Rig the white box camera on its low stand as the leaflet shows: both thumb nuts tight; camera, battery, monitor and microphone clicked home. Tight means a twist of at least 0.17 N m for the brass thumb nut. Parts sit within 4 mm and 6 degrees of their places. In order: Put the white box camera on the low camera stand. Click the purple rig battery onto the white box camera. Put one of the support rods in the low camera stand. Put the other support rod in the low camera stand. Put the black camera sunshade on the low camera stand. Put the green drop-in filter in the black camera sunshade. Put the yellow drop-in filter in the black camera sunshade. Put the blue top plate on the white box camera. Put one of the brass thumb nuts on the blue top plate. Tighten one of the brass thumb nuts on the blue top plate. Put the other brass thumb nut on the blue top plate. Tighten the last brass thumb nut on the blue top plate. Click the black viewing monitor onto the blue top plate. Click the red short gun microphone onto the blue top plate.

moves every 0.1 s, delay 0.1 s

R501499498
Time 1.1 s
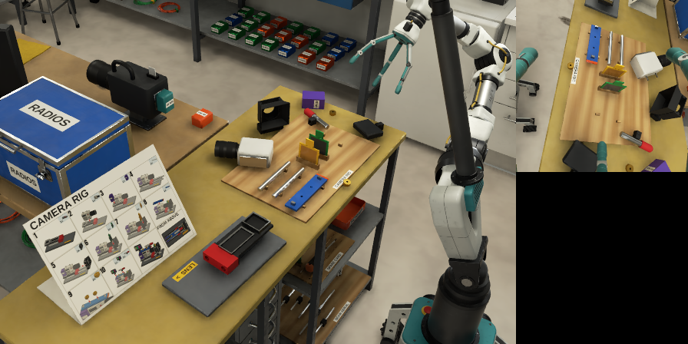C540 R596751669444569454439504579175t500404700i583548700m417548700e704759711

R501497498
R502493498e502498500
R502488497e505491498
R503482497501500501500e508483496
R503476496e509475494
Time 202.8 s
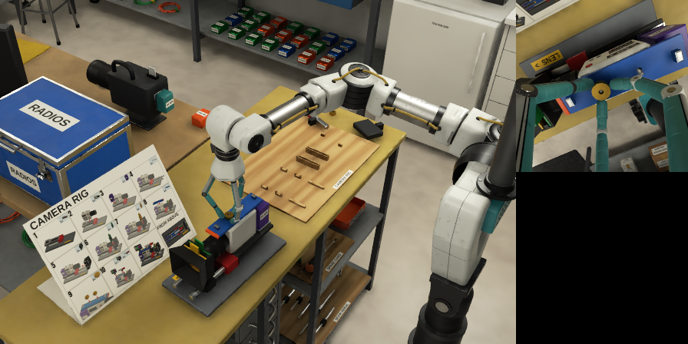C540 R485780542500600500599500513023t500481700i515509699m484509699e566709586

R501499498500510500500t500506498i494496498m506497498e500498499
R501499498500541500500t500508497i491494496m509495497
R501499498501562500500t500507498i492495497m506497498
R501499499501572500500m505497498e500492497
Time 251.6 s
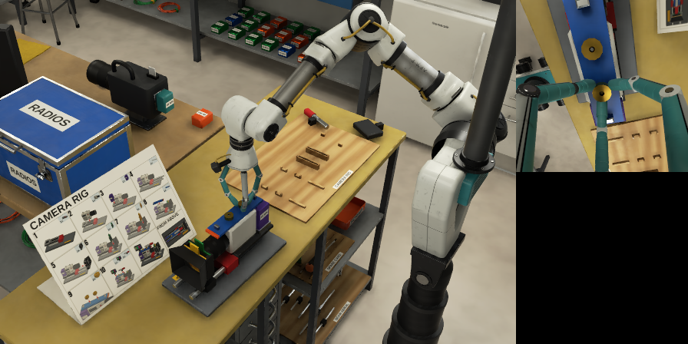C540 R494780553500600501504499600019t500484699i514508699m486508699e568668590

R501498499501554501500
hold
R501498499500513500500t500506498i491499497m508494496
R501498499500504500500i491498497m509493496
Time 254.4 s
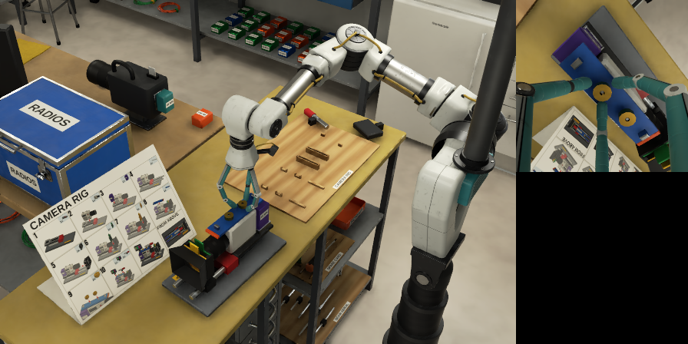C540 R494780553500600500488500401031t500478699i518511699m481511700e564695611

R500499498500423500500e498515505
R501500498500424500500
R501500499501424500500
R501499498501424500500e498514503
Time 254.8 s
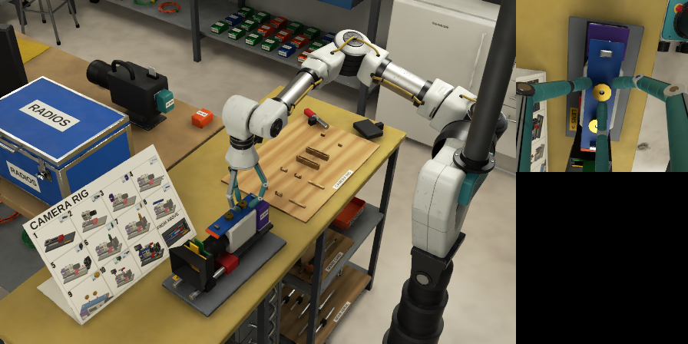C540 R494780553500600500565500424031t500478699i518511699m481511700e564700612

R500499499501424500500
R500499498500424499500t500502500i498499500m503498500e498511501
R500499499500424499500t500504500i496498500m504497500
R500499499500427499500t500504500i496498500m504497500
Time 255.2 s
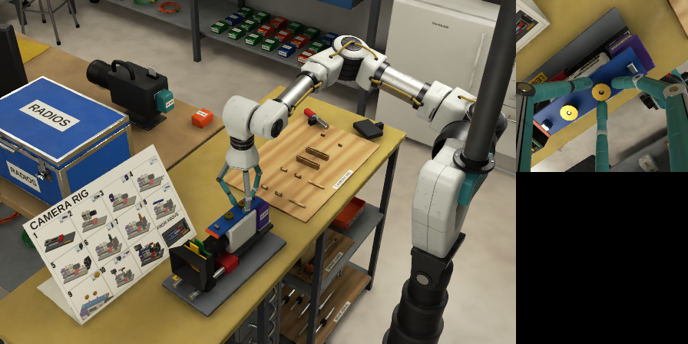C540 R494780553500600501600500495026t500480699i517510699m483509700e563703613

R500499498500446500500t500504500i496498500m504498500
R501500498500473500500t500501500i498498499m503499499e500503501
R501499498500510500500t500505498i494496497m508496497
R501499499500541501500t500507497i491494496m511495496
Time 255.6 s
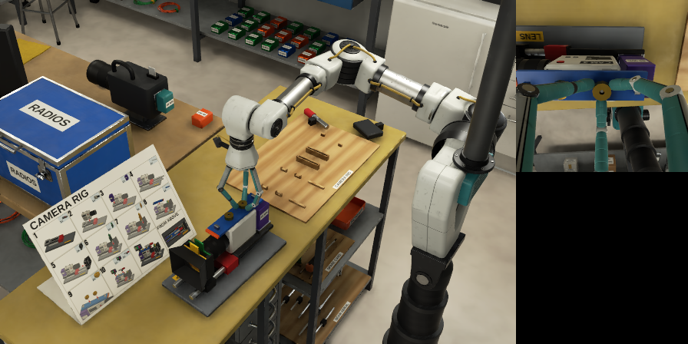C540 R494780553500600501594500535021t500482699i514508699m486507699e563705613

R500499499500562501500m510496497e501492499
R500499499500572501500t500506499i492496498m507497498
R501499499500575500500t500504499i493497498m505497498e501485496
R501499499500576500500t500505499m506496498
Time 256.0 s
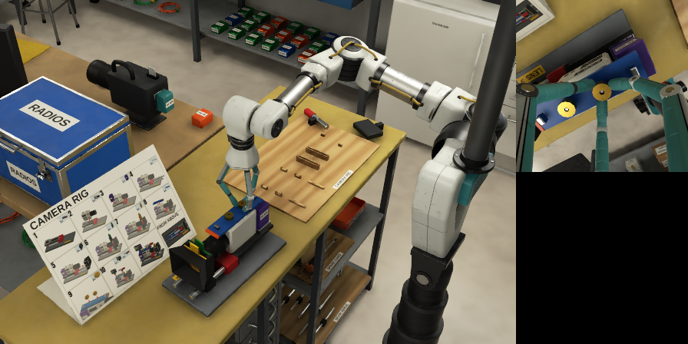C540 R494780553500600500594500467020t500483699i514508699m487508699e564703613

R501499499500577500500t500506498i491496497m507495497
R501499499500577500500t500505499i493497498m507496498e501487496
R501499499500577500500t500506498i492496497m508496497
R501499499501577500500t500507498i491495497m509495497e501484493
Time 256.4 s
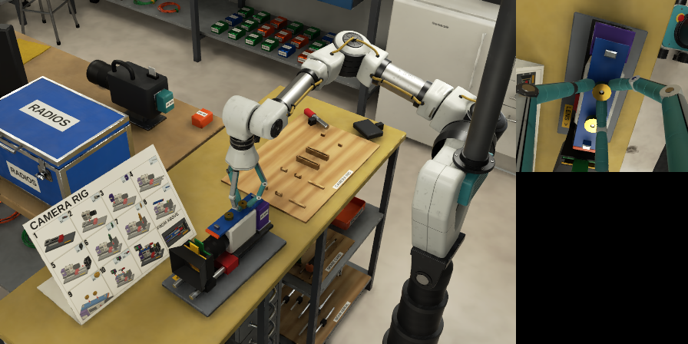C540 R494780553500600500539500408020t500483699i514508699m486508699e564698612

R501499498500577500500
R501498498500577500500e502483493
R501498498500577501500t500506498
R501498499500576500500e502481491
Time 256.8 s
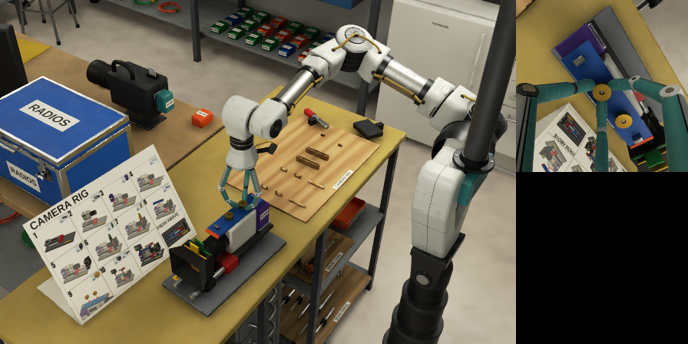C540 R494780553500600500459500409020t500483699i514508699m486508699e565693610

R501499498500576500500
R501499499500577500500
R501498498500577501500e502480488
R501498498501577501500
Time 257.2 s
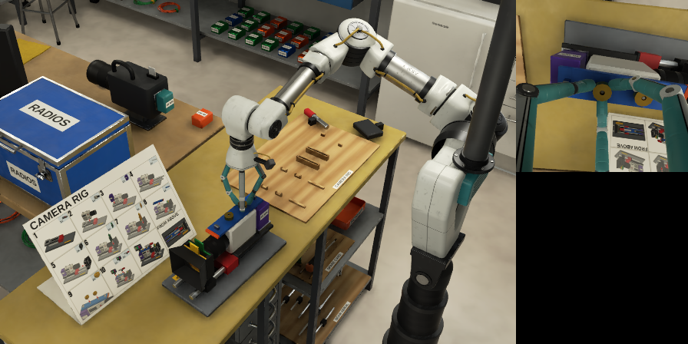C540 R494780553500600500405500469020t500484698i514508699m486508699e566687607

R501498498501577501500e502477484
R500498498500577500500
R500498499500577501500e503477482
R500498499500577501500m509493496
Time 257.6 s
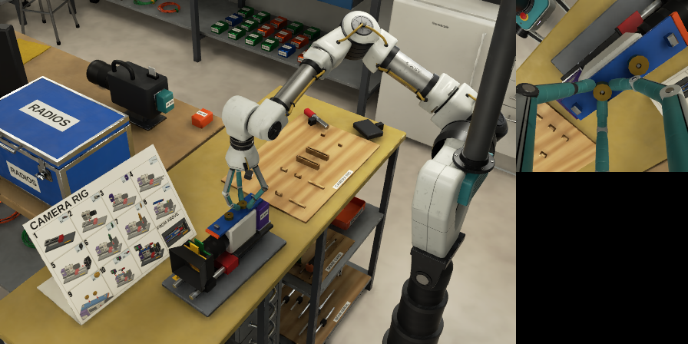C540 R494780553500600501413500549020t500484698i514508699m486508699e566680602

R501498498500577501500i490496497e503476477
R500498498500577501500
R500498498500576501500e503477473
R500498499500576500500
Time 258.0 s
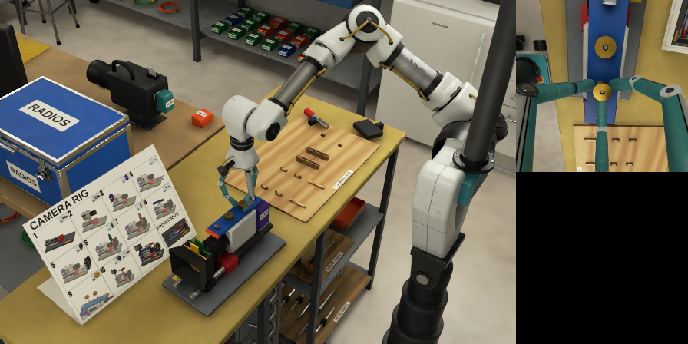C540 R494780553500600501477499597020t500483698i514509699m486508699e568672595

R501498499500576500500e503478469
R500498499500573500500t500505499m507495497
R500498499501554501500i489495496m508494497
R500498499501532501500t500503499i493497498m505497498
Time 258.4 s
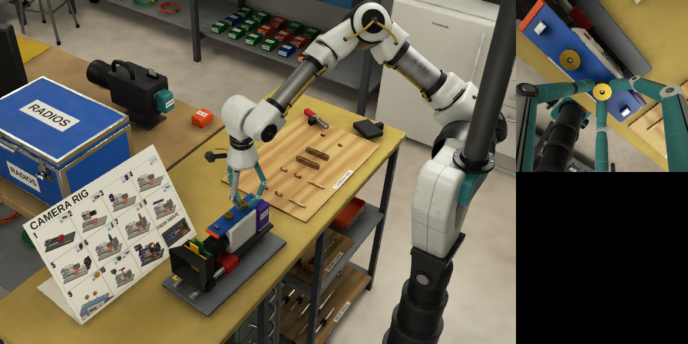C540 R494780553500600500551500586020t500483699i514508699m486507699e569666586

hold
hold
R501498499500501500500m506496498
hold
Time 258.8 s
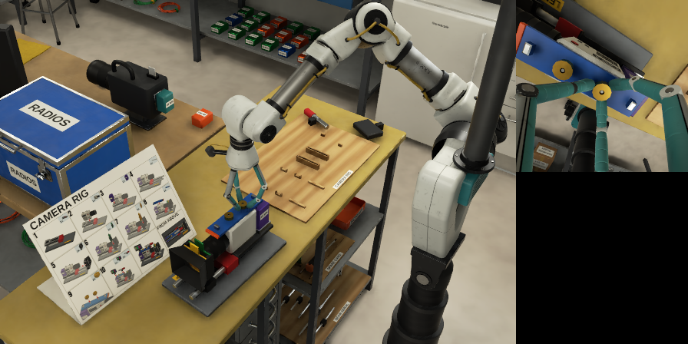C540 R494780553500600501561499579020t500483699i514508699m486508699e569665584

Rt500503499i495498498m505497498
R501499498t500501500i498499500m501499500
R500499498500496500500t500499500i500501500m499500500
R500499498500477500500t500499500i501501500m499501500
R500500498500455500500t500498500i501501500m498501500e496515521
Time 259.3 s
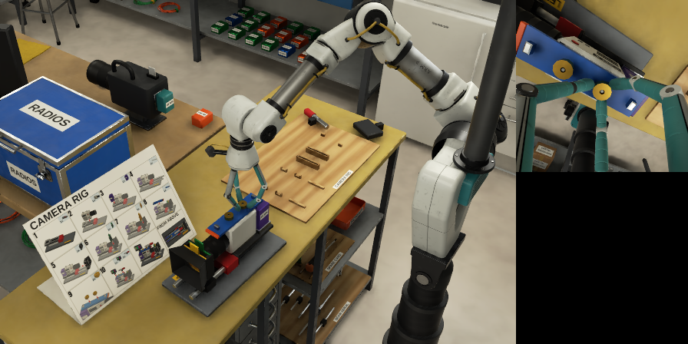C540 R494780553500600501556499583023t500481699i515510700m484508699e569665585

R501500499500437499500t500498500i502501500m498501500
R501500499500428499500t500499500e495523529
R501499499500425499500
R500499499500424500500i501500500m499501500e496525528
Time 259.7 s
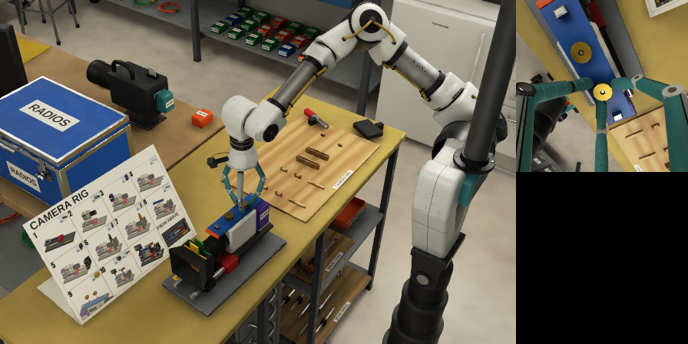C540 R494780553500600501489499599027t500480699i517511700m483509699e568671594

R500499499500424500500t500499500i502500500
R500500499500423500500m499501500e496525523
R501499499500423499500m499501500
R501499499500423499500e496524517
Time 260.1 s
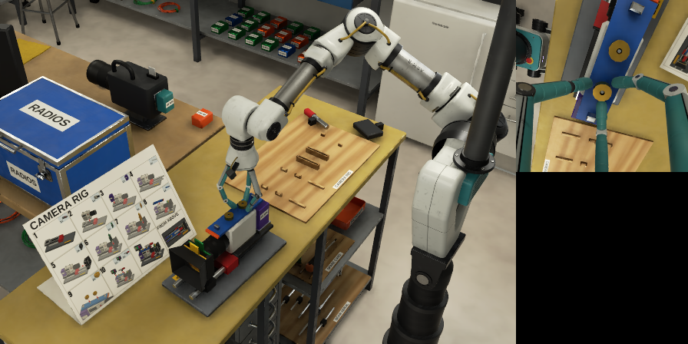C540 R494780553500600501419500559030t500479699i519511700m481510700e567679601

R500499499500423499500
R500500499500423500500e496523514
R500499499500423500500
R500499499500423500500e497520511
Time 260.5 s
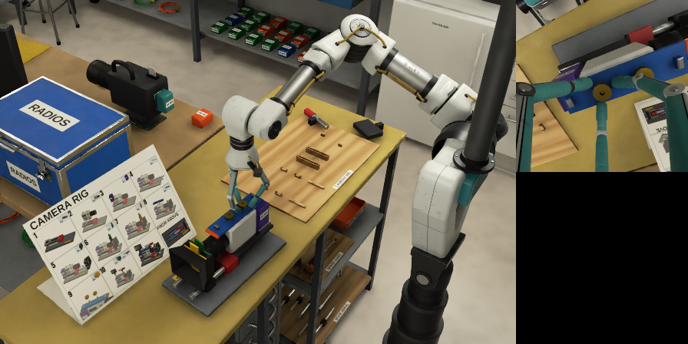C540 R494780553500600501402500480030t500479699i519511700m481511700e566686607

R501499498500423499500
R501500498500423499500
R500499498500423500500e497520508
R500500498500423500500
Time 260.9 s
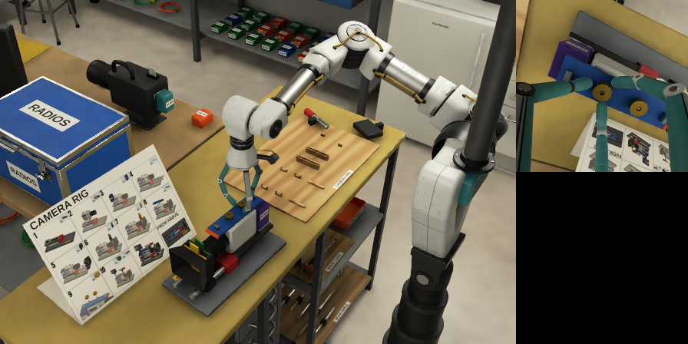C540 R494780553500600500449500414030t500479699i519511700m481511700e565693610

R500499498501423500500
R501499498501423500500e497517505
R500499498501423500500
R500499499500423499500e498515504
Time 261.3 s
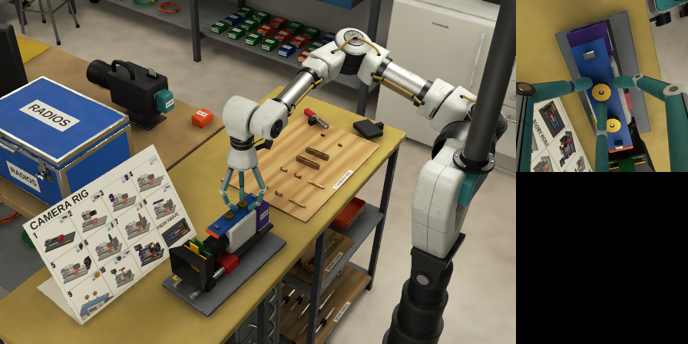C540 R494780553500600501529501404030t500479699i519511700m481511700e564698612

R501500498500423499500
R500500499500424499500e498512502
R500500499500423500500
R500499499500423500500t500502501i497499500m503499500
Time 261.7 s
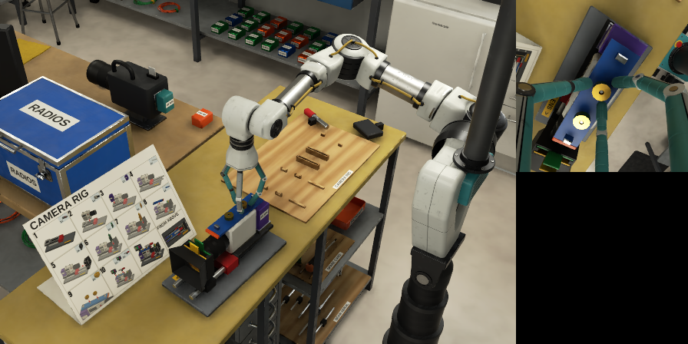C540 R494780553500600500590500457030t500479699i519511700m481511700e563702613

R501499499500423500500t500504501i495498500m505498500e499512503
R501499498500427500500t500505500i495498500
R501499498500446500500t500503499i497498499m502499499
R501499498500473500500t500506497i493496497m507496497
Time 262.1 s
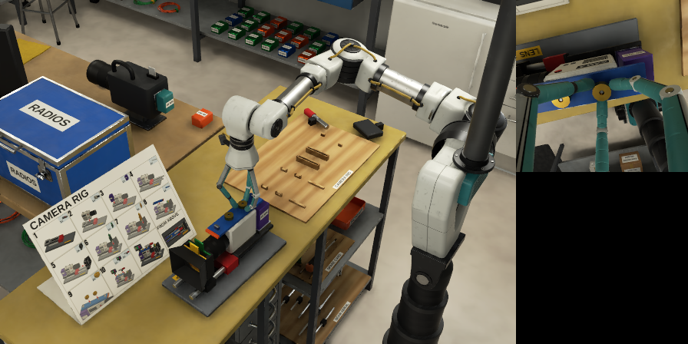C540 R494780553500600500595500532022t500482700i514509700m485509699e563706613

R500499498500510500500t500509497i490493496m511494496
R500499498500541500500m510495497e500493498
R500498498501562500500i492493497m509495497
R500498499501572501500i491494497
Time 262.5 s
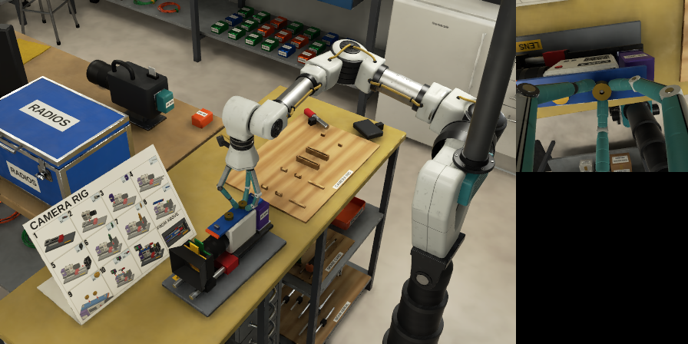C540 R494780553500600500600500508019t500484699i514508699m487509699e563705613

R500499499501575501500m507494497e501488497
R501499499500576501500
R501498499500577501500e502486497
R501498499500577500500
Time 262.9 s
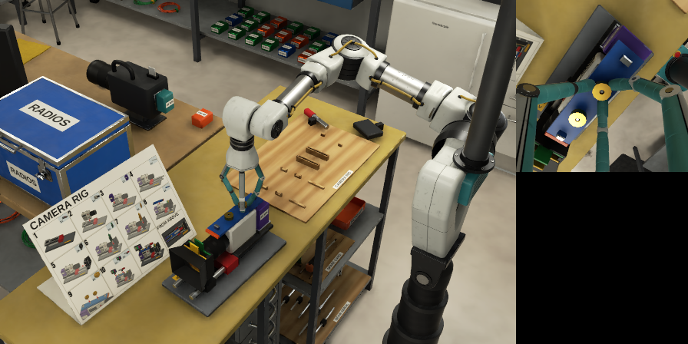C540 R494780553500600501574501433019t500484699i513508699m486509699e564701612

R501498499500577500500e501486495
R501499499500577500500e501484494
R501498499500577500500
R501498499500577501500e501483493
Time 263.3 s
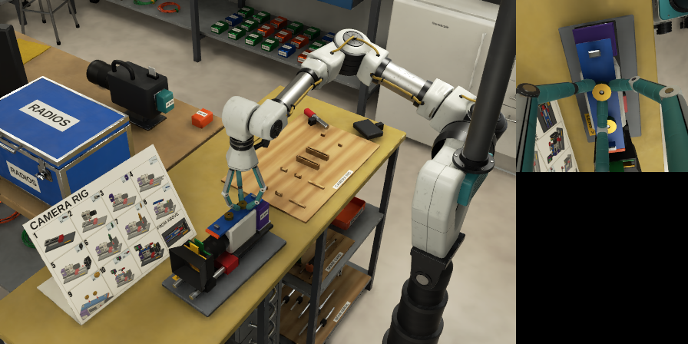C540 R494780553500600501500501400020t500484699i513509699m486509699e564696611

R501498499500577501500
R501498498500577501500t500507498m509493497e502482492
R501498498500576500500
R501498498500576500500e502480489
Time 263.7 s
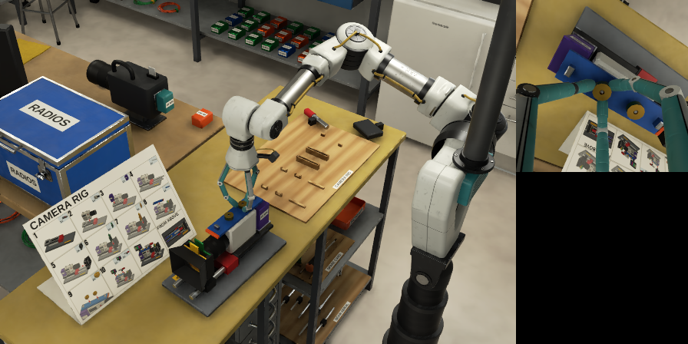C540 R494780553500600501427500432020t500484699i513509699m486509699e565691609

R501498498500577500500
R501498498500577501500e502479487
R501498498500577501500
R501498498500577501500e503479486
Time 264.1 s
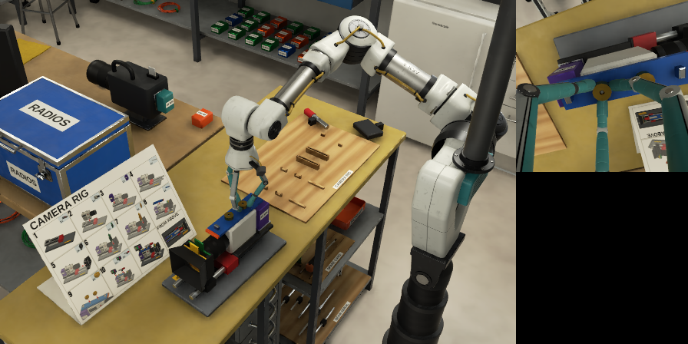C540 R494780553500600501400500508020t500484699i513509699m486509699e566684605

R501498498500577500500
R501498498500577500500e503477481
R501498498500577500500
R501498498500576501500e503476476
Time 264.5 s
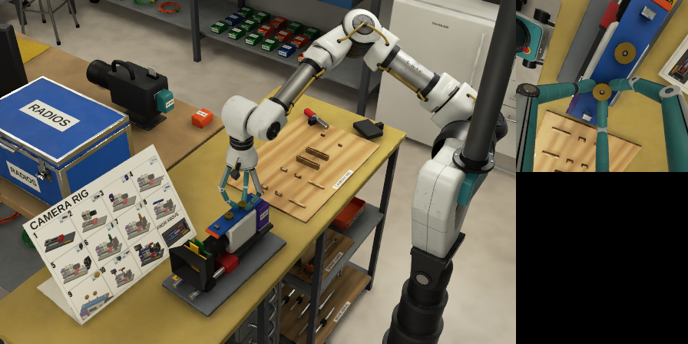C540 R494780553500600500439500579020t500484699i514509699m486509699e567677600

R501498498500577501500
R500498498501577501500i490493496e503477472
R500498498500577501500
R500498498501573500500e502480469
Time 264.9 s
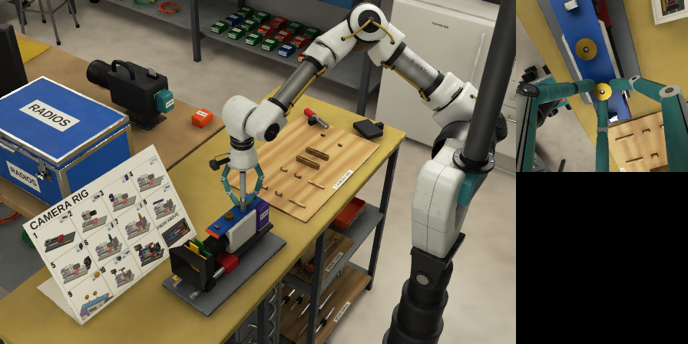C540 R494781553500600501517499599019t500484699i514508699m487509699e568670592

R500498498500554500500
hold
hold
hold
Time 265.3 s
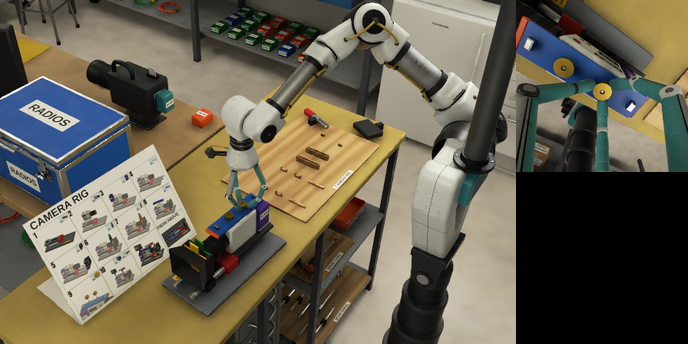C540 R494781553501600500559499581019t500484699i514508699m487508699e569666586

hold
hold
Rt500505499i491495497m506495498
R500498499500497500500t500502499i497498499m502498499
R500498499500479500500t500499500i501500500m499500500
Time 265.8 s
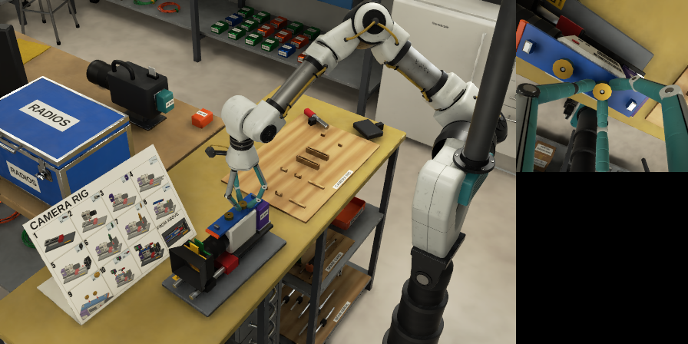C540 R494780553500600500559499581020t500483699i514509699m486509699e569666586

R500499498500458500500t500499500i501501500m499501500e497513518
R500499498500441500500t500498500i502501500m499501500
R500500499500432500500t500497500i502501500m499501500
R500499499500429500500i503500500m498501500e496523526
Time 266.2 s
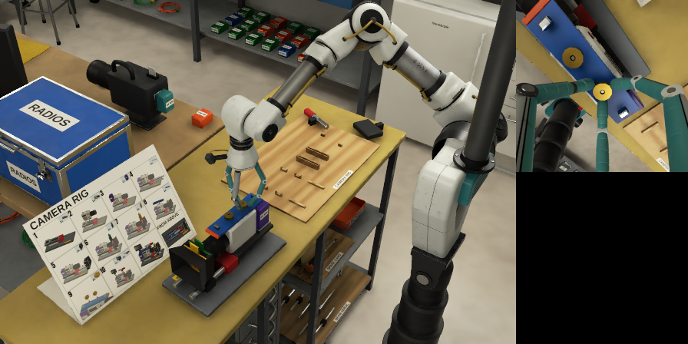C540 R494780553500600500511500599025t500481699i517510700m485510699e568670593

R500500499500429500500i502501500m498501500
R500499499500429500500t500499500m498501500
R501500498500428500500m498500500e495524521
R500499499500428500500t500499500
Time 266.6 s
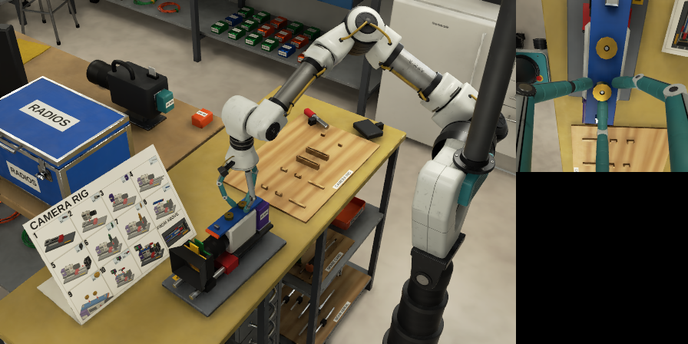C540 R494780553500600500439500579030t500479699i519511700m482511699e567678600

R500499499500428500500e496522516
R500499498500428499500
R500500498501428499500e496522512
R500499499501428500500
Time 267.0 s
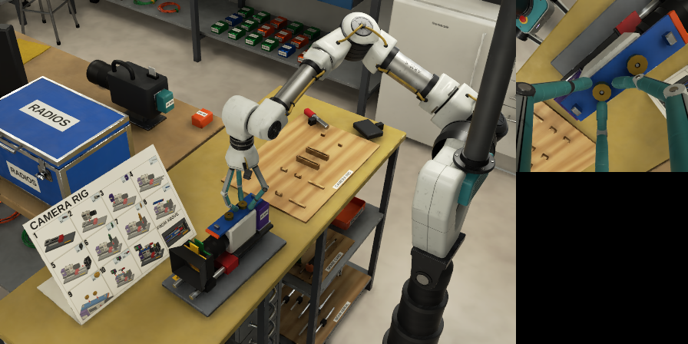C540 R494780553500600500401500513030t500478699i519511700m481511699e566684605

R500499499500428500500e497520511
R501499498500428499500
R501500499500428499500e497519508
R500499498500428499500
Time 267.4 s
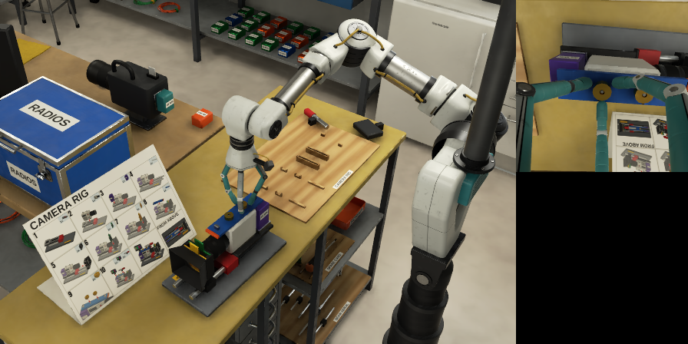C540 R494780553500600501420500440030t500478699i519511700m481511699e565691608

R500499499500428500500
R500499499500428500500e497517506
R501500498500428500500
R501499498501428500500
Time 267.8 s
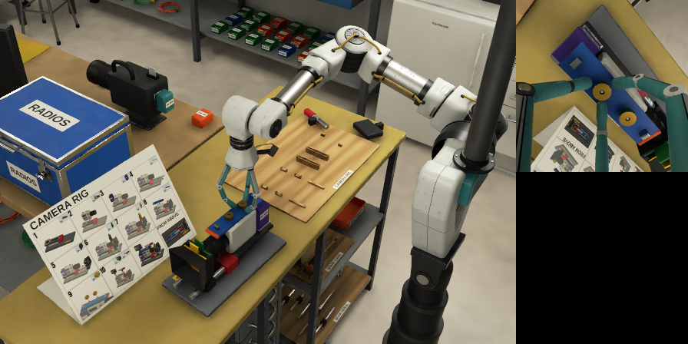C540 R494780553500600500485500401030t500478699i519511700m481511699e564696611

R501500497500428500500e497516504
R500499499500428500500
R500499498500428499500e498512502
R500499499501428500500
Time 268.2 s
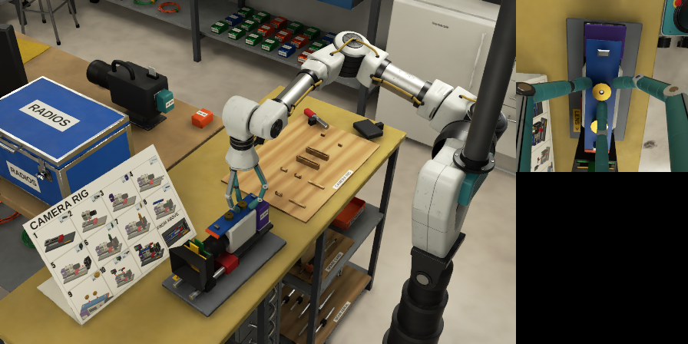C540 R494780553500600500559500419030t500478699i519511700m481511699e564701612

R500499498501428500500t500502500i497498500m502499500
R501500498500428500500t500504500i495497500m504498500e498511502
R501499499500432499500t500504500m504498500
R500499499500450500500t500504500i497498500m504498500
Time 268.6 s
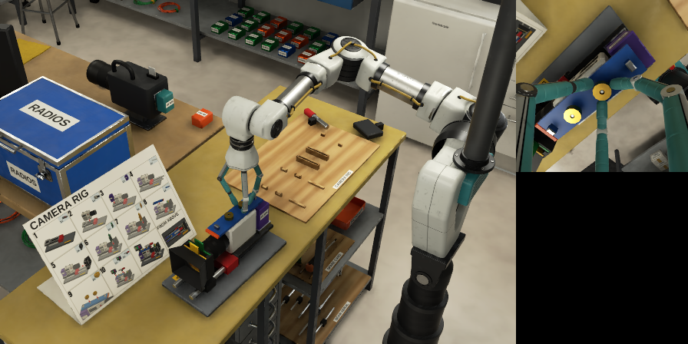C540 R494780553500600501599500483023t500482699i515509700m485509699e563704613

R500499498500475500500t500503499i495496498m504498499
R500499498500509500500t500508497i489493495m511494496
R501499499500538500500t500509497i486491495m513493495e500496499
R501499499500557500500i487492495
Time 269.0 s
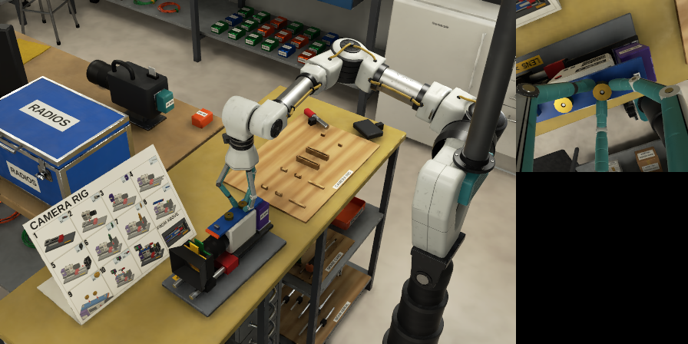C540 R494780553500600500600500491019t500484699i514508699m486508699e563705613

R501499499501566501500t500509497i486493495e501488497
R500499498501569501500m512493495
R500499498500570501500i485493495e501486496
R500499498500571500500i485493494m513492495
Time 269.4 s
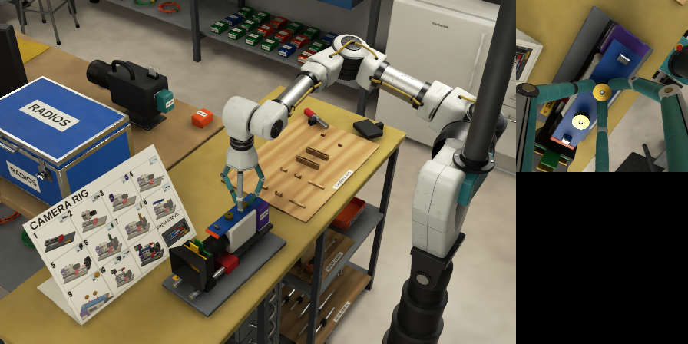C540 R494780553500600501569501428019t500484699i514507699m487508699e564701612

R501499498500571500500t500510497i484493494
R501499499500571500500e502486496
R500498498500571501500
R500498498500571501500
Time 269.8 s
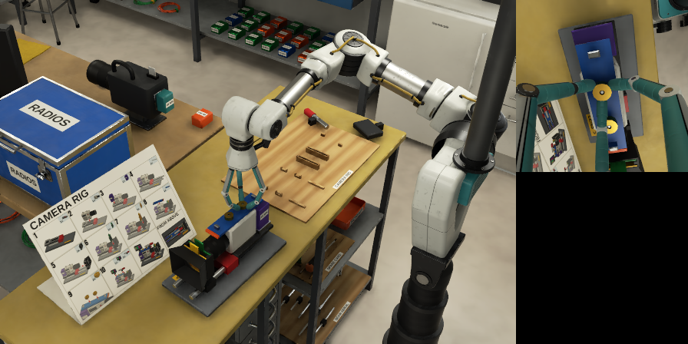C540 R494781553500600501500501400019t500484699i514508699m486508699e564697611

R500499498500571501500e501486494
R500499498500571500500i483492493m514491494
R500498498500571500500t500511496e502483492
R500498498500571500500t500513496i481491493m516490493
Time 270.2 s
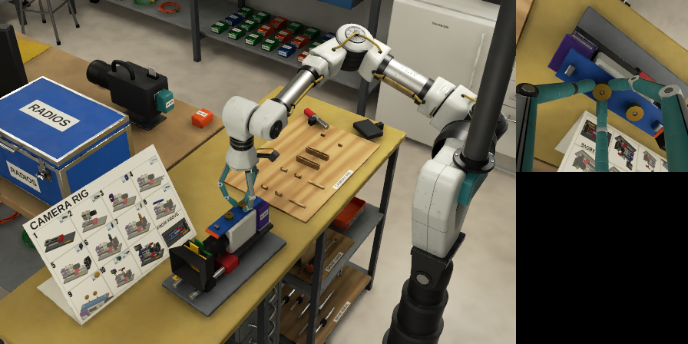C540 R494781553500600501430501428019t500483699i513507699m486507699e565692609

R500498499500571501500i482492493m517491493e502482491
R500498499500571501500
R501498499500567501500e502482490
R500498498500549500500
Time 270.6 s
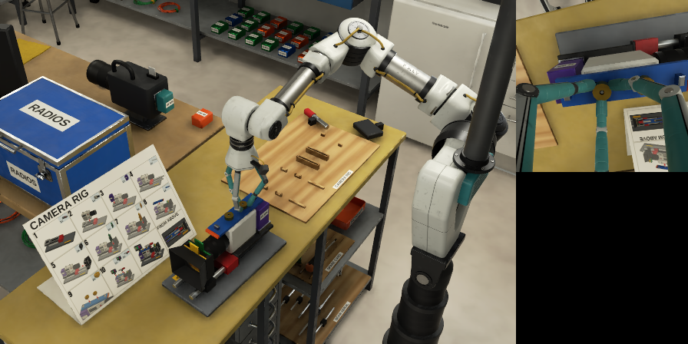C540 R494781553500600501400500496019t500484698i513508699m486507699e565686606

R500498499500529500500
hold
hold
hold
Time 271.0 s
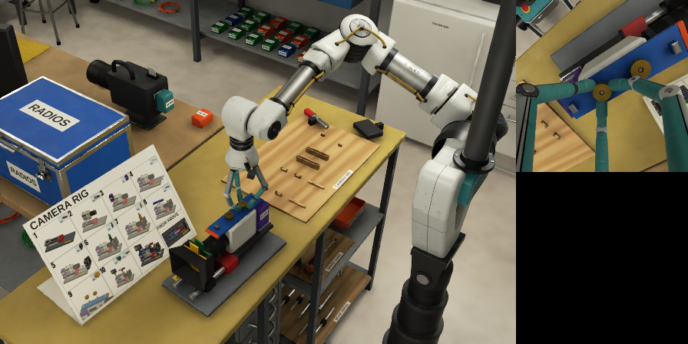C540 R494781553500600500402500521019t500484698i513508699m486508699e566684605

hold
R500498498501522500500t500515495i479490492m520489492
R500498498501541500500t500516494i477489490m521488490e501489491
R500498498500541501500m522487490
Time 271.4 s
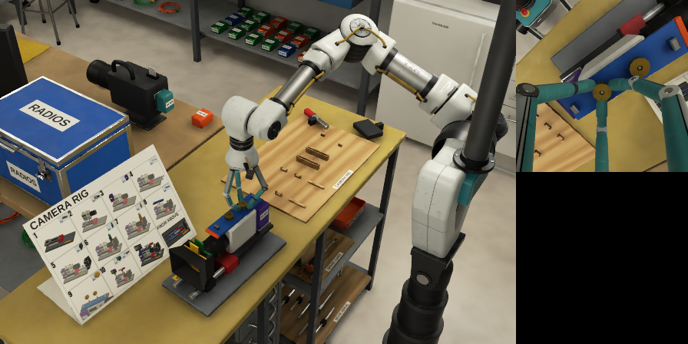C540 R494781553501600501407500537018t500484698i513508699m487508699e566683604

R500498499500527501500t500516494i476489490
R501498499i476491490
hold
Rt500514496i478493492m519487492
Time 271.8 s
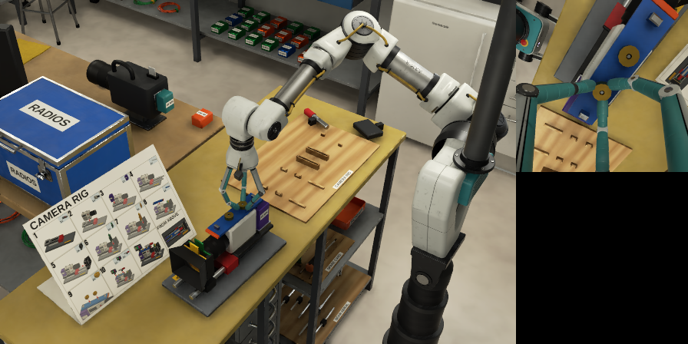C540 R494781553500600501418500557018t500485698i514507699m487508699e566681603

Rt500516494i475491490m521485490
R500498499500503500500i475492490
R500498499500519500500e500494494
R500498499500534500500
R500498499500533500500
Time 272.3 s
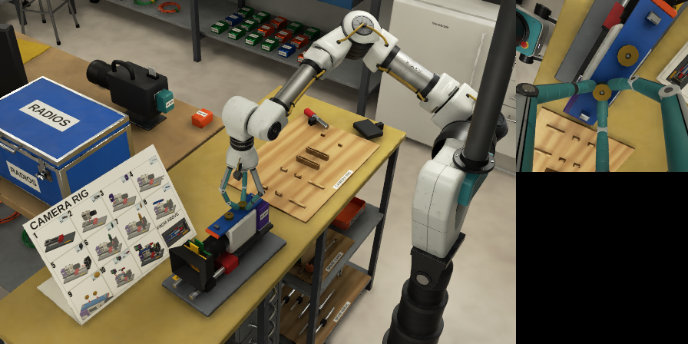C540 R494781553500600500424500565018t500485698i513507699m487508699e567679602

R500498499500522500500t500514496i477494492m518486492
Rt500515495i474493490m520483490
Ri474494490
hold
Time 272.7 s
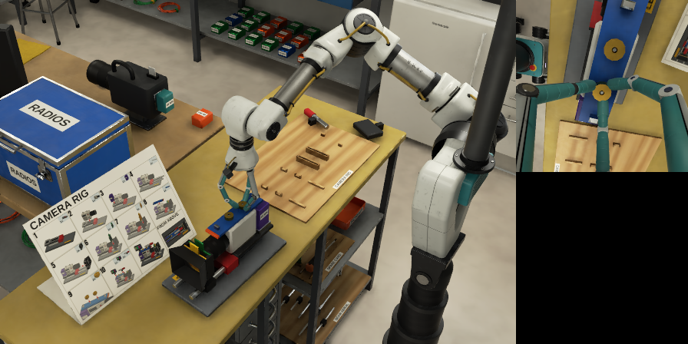C540 R494781553500600500441500581018t500485698i514506699m487509699e567678601

Ri474495490
R501498499501504500500
R501498499501519500500
R501498499501535500500e501489488
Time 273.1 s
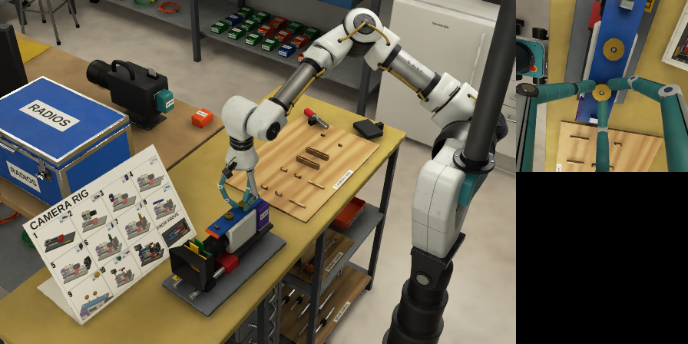C540 R494781553500600500443500582018t500485698i514506699m487509699e567678600

R501498499500534500500i473496490m520482490
hold
Ri472498490m519480490
hold
